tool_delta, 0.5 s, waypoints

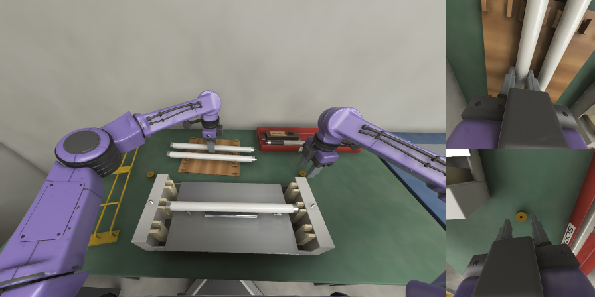R 305 447 329, 0 100 1, -12 -1 99, 42. L -48 466 460, 0 100 0, -8 0 -100, 25. Base. Head 0 46. Camera 489, 0 72 70, 100 0 0

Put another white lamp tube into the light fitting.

R500500500 L514546424500500499475 B500500500 E500500
